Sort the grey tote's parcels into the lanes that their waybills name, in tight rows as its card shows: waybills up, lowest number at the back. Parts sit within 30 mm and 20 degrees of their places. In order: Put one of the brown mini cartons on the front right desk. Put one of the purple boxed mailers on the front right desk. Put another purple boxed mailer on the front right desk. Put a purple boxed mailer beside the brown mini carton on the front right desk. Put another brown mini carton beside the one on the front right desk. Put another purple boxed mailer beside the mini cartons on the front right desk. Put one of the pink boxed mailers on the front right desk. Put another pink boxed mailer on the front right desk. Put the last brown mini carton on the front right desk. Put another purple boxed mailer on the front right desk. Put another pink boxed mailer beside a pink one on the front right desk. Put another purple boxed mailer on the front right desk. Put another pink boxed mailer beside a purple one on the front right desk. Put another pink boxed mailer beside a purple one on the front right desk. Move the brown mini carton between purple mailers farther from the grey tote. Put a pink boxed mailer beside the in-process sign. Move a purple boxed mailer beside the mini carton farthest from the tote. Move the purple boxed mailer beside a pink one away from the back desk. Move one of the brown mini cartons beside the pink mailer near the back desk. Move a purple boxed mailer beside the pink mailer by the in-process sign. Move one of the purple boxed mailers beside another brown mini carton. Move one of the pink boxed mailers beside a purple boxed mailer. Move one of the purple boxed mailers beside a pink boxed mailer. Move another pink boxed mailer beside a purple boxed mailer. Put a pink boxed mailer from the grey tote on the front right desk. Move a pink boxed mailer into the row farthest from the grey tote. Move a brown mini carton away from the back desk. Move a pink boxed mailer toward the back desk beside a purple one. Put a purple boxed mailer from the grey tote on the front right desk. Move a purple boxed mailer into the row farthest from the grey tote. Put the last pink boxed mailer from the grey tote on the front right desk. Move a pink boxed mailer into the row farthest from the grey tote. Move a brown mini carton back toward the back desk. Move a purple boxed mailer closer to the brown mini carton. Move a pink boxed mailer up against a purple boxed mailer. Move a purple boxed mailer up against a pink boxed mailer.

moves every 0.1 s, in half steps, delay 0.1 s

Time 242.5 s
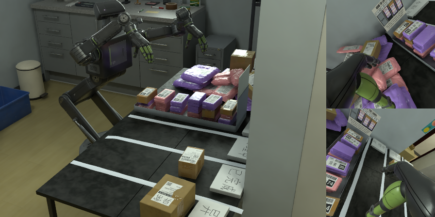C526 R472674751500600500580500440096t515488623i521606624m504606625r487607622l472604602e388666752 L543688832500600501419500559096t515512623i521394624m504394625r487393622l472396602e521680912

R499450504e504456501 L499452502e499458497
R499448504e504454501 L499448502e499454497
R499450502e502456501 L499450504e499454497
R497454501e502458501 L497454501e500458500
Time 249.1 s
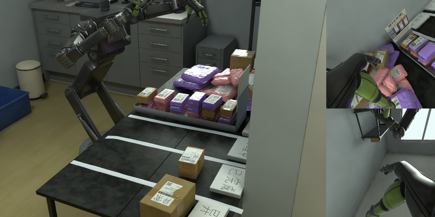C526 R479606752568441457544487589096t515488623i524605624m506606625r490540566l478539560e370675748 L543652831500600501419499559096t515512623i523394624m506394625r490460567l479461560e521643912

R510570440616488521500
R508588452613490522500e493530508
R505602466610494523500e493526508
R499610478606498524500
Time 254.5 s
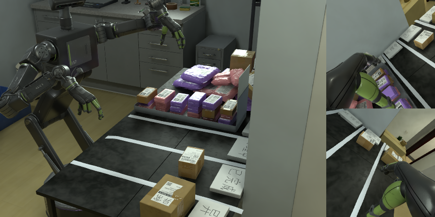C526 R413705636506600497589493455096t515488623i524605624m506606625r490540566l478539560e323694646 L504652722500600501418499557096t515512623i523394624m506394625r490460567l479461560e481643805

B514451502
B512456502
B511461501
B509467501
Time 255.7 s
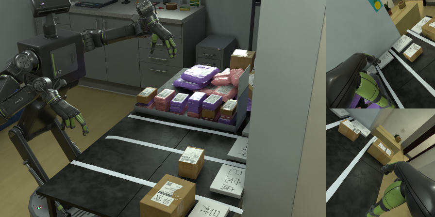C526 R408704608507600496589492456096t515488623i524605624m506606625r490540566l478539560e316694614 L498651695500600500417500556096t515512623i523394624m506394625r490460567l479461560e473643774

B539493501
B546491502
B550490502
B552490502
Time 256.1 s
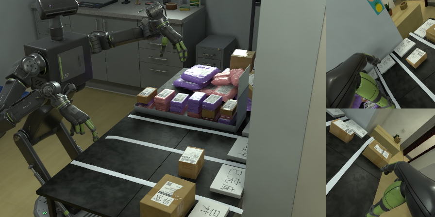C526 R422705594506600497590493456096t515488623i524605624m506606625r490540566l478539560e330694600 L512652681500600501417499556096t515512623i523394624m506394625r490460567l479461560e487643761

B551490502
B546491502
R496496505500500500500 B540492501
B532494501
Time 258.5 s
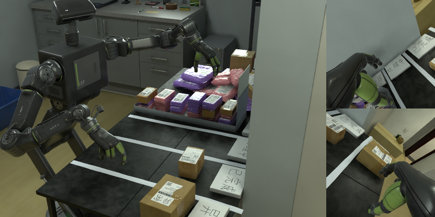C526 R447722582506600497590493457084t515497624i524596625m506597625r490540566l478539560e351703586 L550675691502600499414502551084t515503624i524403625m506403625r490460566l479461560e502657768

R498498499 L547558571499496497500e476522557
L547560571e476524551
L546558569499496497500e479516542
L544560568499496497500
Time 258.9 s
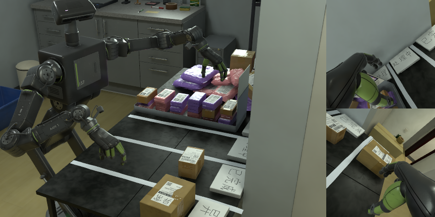C526 R447722582506600497590493457085t515497625i524596625m506597625r490540566l478539560e352704586 L561689706503600498413504549084t515503624i524403625m506403625r490460566l479461560e497661779

L542562568499496497500
L542562568
L543562566501496498500
L543564566499496497500
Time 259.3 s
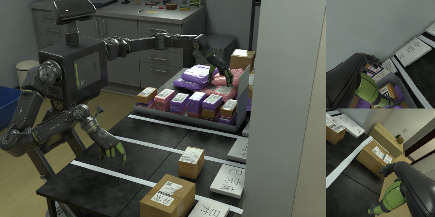C526 R447722582506600497590493457085t515497625i524596625m506597625r490540566l478539560e352704586 L569701719504600498412504547084t515503624i524403625m506403625r490460566l479461560e493664786

L543566566499496497500
L542564568499496497500
L542564563499496497500
L539568560499496497500
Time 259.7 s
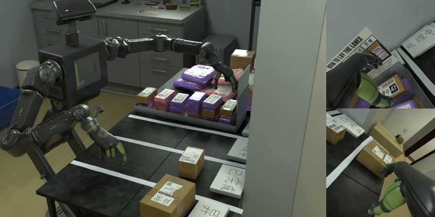C526 R447722582506600497590493457085t515497625i524596625m506597625r490540566l478539560e352704586 L580717735505600497411506544084t515503624i524403625m506403625r490460566l479461560e491668788

L535572552
L522568535501498498500
L509558518
L501534504
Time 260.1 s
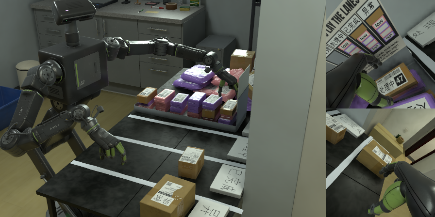C526 R447722582506600497590493457085t515497625i524596625m506597625r490540566l478539560e352704586 L585731741506600497410507543084t515503624i524403625m506403625r490460566l479461560e492673785

L497508501
hold
Lt500499501
hold
hold
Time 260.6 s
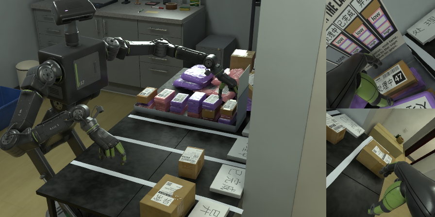C526 R447722582506600497590493457085t515497625i524596625m506597625r490540566l478539560e352704586 L585731741506600497410507543085t515503625i524404625m506403625r490460566l479461560e492673785

Lt500499500
R498498499
Lt500499500
hold
Lt500498500
hold
R512500508t500491498i500509499m500510500
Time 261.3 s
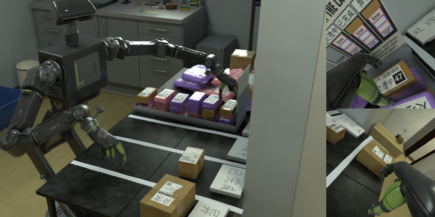C526 R447722582506600497590493457085t515497625i524596625m506597625r490540566l478539560e352704586 L585731741506600497410506543084t515503624i524404625m506403625r490460566l479461560e492673785

R535502521 Lt500498500
R558502533499498497500i500507499
R577504541
R587504549499498497500
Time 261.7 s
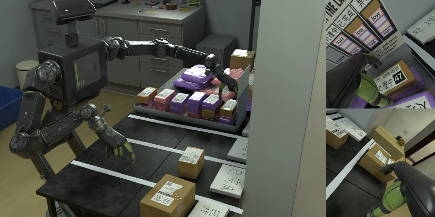C526 R462723590507600496590492458096t515488623i524606624m506607625r490540566l478539560e365709588 L585731741506600497410506543084t515503624i524404625m506403625r490460566l479461560e492673785

R591504550499498497500
R589506550499498496500
R587506549499498496500
R587508549499498496500
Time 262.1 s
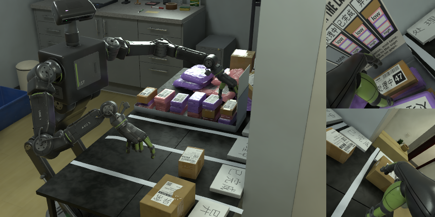C526 R479725599509600496591490459096t515488623i524606624m506607625r490540566l478539560e385712594 L585731741506600497410506543085t515503624i524404625m506403625r490460566l479461560e492673785

R589510550499498497500
R589514550497498497500
R587516549498498495500 Lt500497501
R585520548499498496500
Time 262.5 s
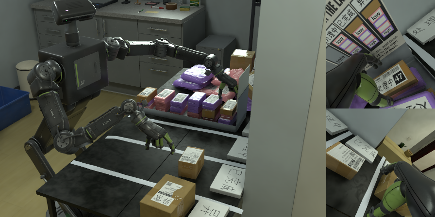C526 R501729612511599495591488461096t515488623i524606624m506607625r490540566l478539560e403712603 L585731741506600497410506543085t515503624i524404625m506403625r490460566l479461560e492673785

R586520546499498496500
R587520547499498496500
R587522547499498496500
R578520544499498496500
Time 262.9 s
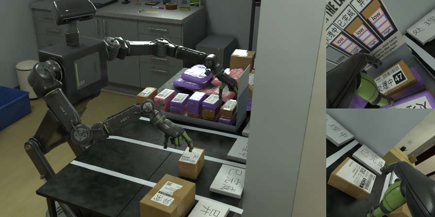C526 R518733621512599494592486463096t515488623i524606624m506607625r490540566l478539560e417709615 L585731741505600497410506543084t515503625i524404625m506403625r490460566l479461560e492673785

R564516535499498496500e549470536
R543510523e534472518 Lt499497500
R518504508e514486507
hold
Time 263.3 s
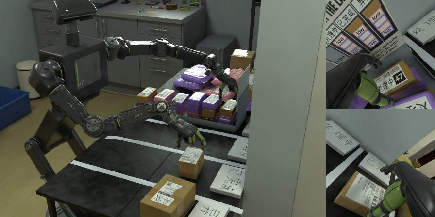C526 R528736627514599494592485464096t515488623i524606624m506607625r490540566l478539560e425704620 L585731741505600497410506543085t515503624i524404625m506403625r490460566l479461560e492673785

hold
hold
hold
R498502499 Lt500497501
R501522504e501494496
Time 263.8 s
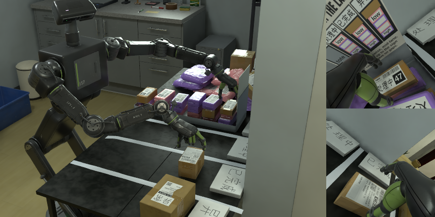C526 R528736627514599494592485464096t515488623i524606624m506607625r490540566l478539560e424704620 L585731741506600497410506543084t515503624i524404625m506403625r490460566l479461560e492673785

R504544508e503488491
R502554505e502492494
R499554502e501502504
R497550501e501502504
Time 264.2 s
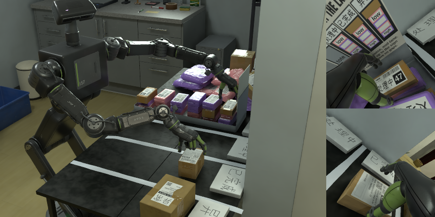C526 R529745628514599494592485464096t515488623i524606624m506607625r490540566l478539560e424703619 L585731741505600497410506543084t515503625i524404625m506403625r490460566l479461560e492673785

R498542499e504498501
R499524497e504498501
Re502498501 Lt500496500
hold
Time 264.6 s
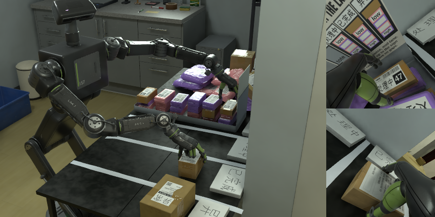C526 R529753628514599494592484464096t515488623i524606624m506607625r490540566l478539560e425703619 L585731741505600497410506543084t515502625i524404625m506403625r490460566l479461560e492673785

hold
hold
Rt500511502i500495501m500495500 Lt499498500
hold
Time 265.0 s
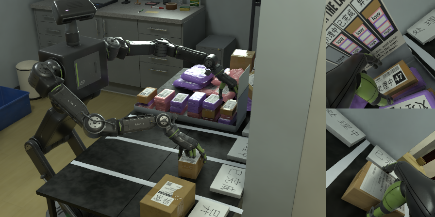C526 R529753628514599494592484464096t515490623i524604625m506606625r490540566l478539560e425703618 L585731741506600497410506543082t515501624i524404625m506403625r490460566l479461560e492673785

Ri500494501m500495500 Lt499499500
Rt500503500i500495500m500495500
Rt500499500i500499500m500495500 Lt500499500
Ri500501500m500495500
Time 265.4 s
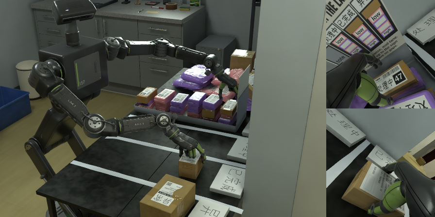C526 R529753628514599494592485464087t515497624i524598625m506599625r490540566l478539560e425703619 L585731741506600497410506543083t515502624i524404625m506403625r490460566l479461560e492673785

Rm501495500 Lt500499500
Rm501495500 Lt500499501
Rm500495500 Lt500498501
Rm500495500
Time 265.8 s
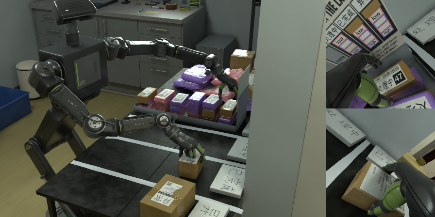C526 R529753628514599494592484464086t515496624i524601625m506593625r490540566l478539560e425703618 L585731741506600497410506543085t515503624i524404625m506403625r490460566l479461560e492673785

Rm499500500
Rt500513502i500493502m500495500r500500499l501500499
Rt501527501i499487502m500489499r500500497l501500497
Rt502537499i499482502m500483498
Rr500500497
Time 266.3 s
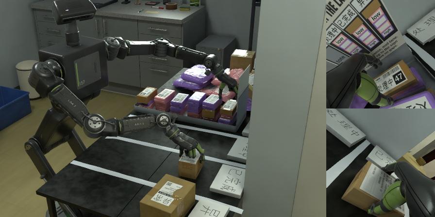C526 R529753628514599494592485464079t515499625i523595626m506591625r490540564l479539557e425703618 L585731741506600497410506543084t515503624i524404625m506403625r490460566l479461560e492673785

Rt502535498m500483498r500500497l501500498
Ri499488501l501500498
Rr500500497l500500498 Lt500497500
R505498498r500500497l500500498
R515496493500504500500e519478507
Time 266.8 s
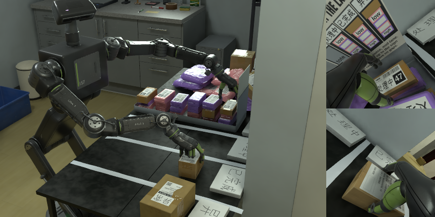C526 R529753628514599494592485464077t515499625i523593626m506590625r490540560l479540554e425703619 L585731742506600497410506543084t515503624i524404625m506403625r490460566l479461560e492673785

R523494489t501535498i500490501r500501497l500501498e527466507
R526496486501504498500e530464512
R528496486501506498500e530466523
R525498488r500501499l500501498e529470531
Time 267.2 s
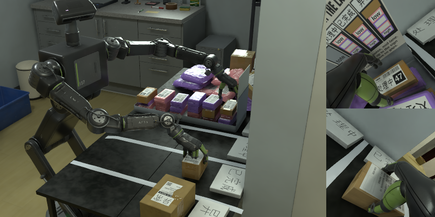C526 R535753625514599494590485460077t515500625i524593626m507590625r490540557l478540552e431695622 L585731741506600497410506543084t515503624i524404625m506403625r490460566l479461560e492673785

R518498491499504497500e522478527
Re513490513 Lt499497501
Rr499502499
R497500497500500500500
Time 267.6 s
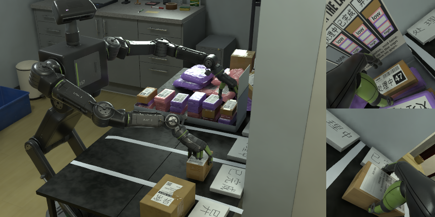C526 R538753624514599493590484459077t515500625i524593626m507590625r490542556l478541551e434693624 L585731741505600497410506543084t515503624i524404625m506403625r490460566l479461560e492673785

hold
hold
R496496501t501518501i500495501m500491500 L498510495
Rt499500500i500499500m500499500 L499516491501500496500
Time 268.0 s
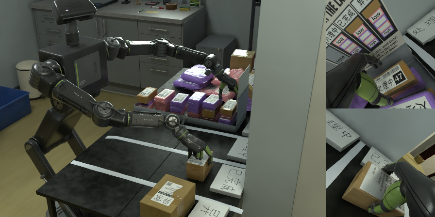C526 R538753624514599493590485459077t515500625i524593626m507590625r490543556l478541551e434693624 L585731741506600497410506543084t515503625i524404625m506403625r490460566l479461560e492673785

R498496499t500498500i500502500m500502500 L498518493t500497501
R500496500t500497500i500504500m500504500 Lt502495501
Rt501494499i500506500m500514500r500499502l500499501 L496518499499500497500
R499494502t501492498i499506499m500514499r501497503l501498505 Lt504493501
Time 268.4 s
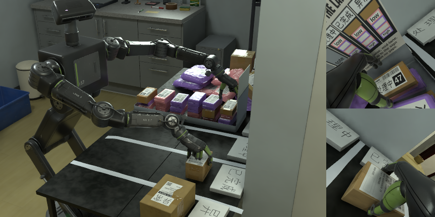C526 R537753624514599493590484459086t514495625i524598626m507593626r490543556l478541551e434693625 L585732740506600498410506543088t512506624i524404625m506403625r490460566l479461560e493673784

R497480501t501492498i499506498m500509499r500498506l500499504e503486486 Lt504492501
R498464499t500497499i500506498r500499504e502474475 Lt505491502
R498450499t500501501i500502500m499499501r500500503l501499504e503466472 L494516498t505491502
R497444501r500500502l501499504e502464471 Lt505490502
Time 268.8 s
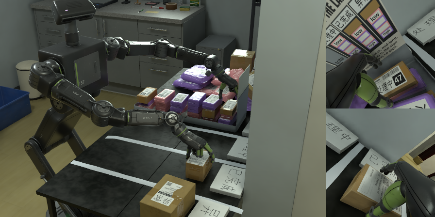C526 R537746624514599493590484459096t515488623i524606624m507605625r490540562l478540556e434688620 L585732740506600498410506543087t513505624i524404625m506403625r490460566l479461560e493673784

R490440505m500499500r500500502l501499504e497462465
R475438510501500503500r500500502e491468459 Lt506491501
R450440523502500505500r500500502e480478449 Lt506492501
R427444534504500508500r500500502e471484443 Lt506496501
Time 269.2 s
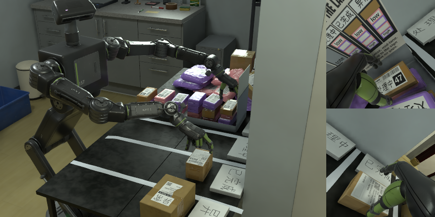C526 R532733626513599494590485458096t515489623i523603625m507604625r490540564l479539559e432682610 L586732741506600498410506543075t513493625i524404625m506403625r490460566l479461560e493673784

R414450540504500508500 Lt507503500
R412454541504502508500r500500501 Lt504507500
R419462538504502508500 Lt501507499
R437470529504500508500 Lt500509499
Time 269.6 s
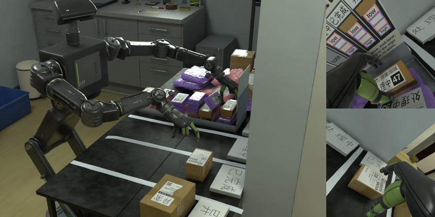C526 R515724635509600496590490457096t515490623i523603625m507604625r490540566l479539560e425680601 L585734740507600497410508543076t519495625i524404625m506403625r490460566l479461560e492674784

R465484515 Lt499509499
R488494504 Lt499509499
Lt498509499
Lt497508498
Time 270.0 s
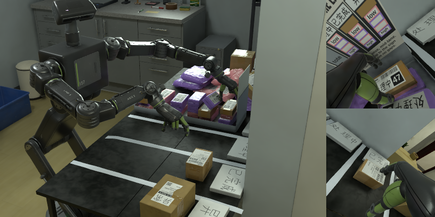C526 R510722636507600497590493457096t515490623i523603625m507604625r490540566l479539560e424680599 L585734740507600497410508543081t519499625i524404625m506403625r490460566l479461560e492674784

Lt497506498i500501500m500501500
L495512502t497500500i500502500m500502500
L497532503500500500500t498490501i499506501m500506500r500500498l500499498
R497498501 L497546501t499484501i499509501m500509500r500500497l501500497
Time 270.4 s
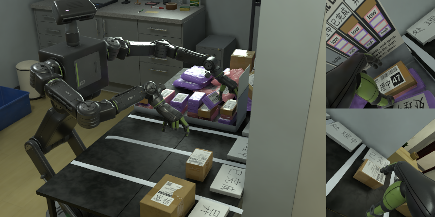C526 R510722637506600497590493457096t515490623i523603625m507604625r490540566l479539560e424680599 L585737740506600497410507543077t516498625i524406626m506406625r490460565l478461559e493675784

L500542500500500500500t500487501l501499497e508514482
L498528499t499508499i500497499m500497500r500500502l500500502
Lt499512499m501495500r500500502l500500502
Lt499513498i501495499r500500502
